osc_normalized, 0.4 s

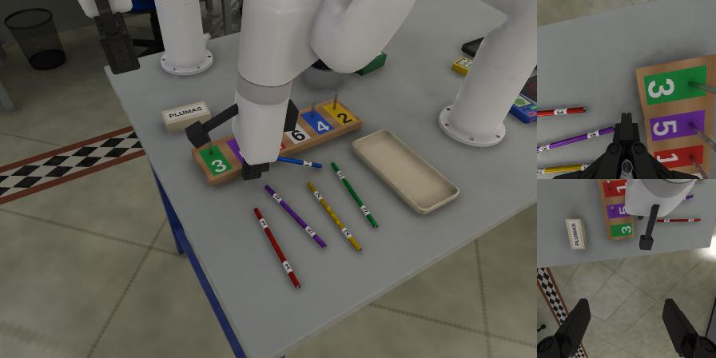R 435 -165 265, 0 6 -100, 71 70 4, 89. L 369 -22 41, 8 -10 -99, -76 -65 0, 0. Camera 768 161 491, -63 -24 -74, -37 93 1

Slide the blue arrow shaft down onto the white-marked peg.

[0.000, 0.000, 0.000, 0.000, 0.000, 0.000, -1.00, 0.007, -0.008, -0.030, 0.039, 0.024, 0.006, 0.99]
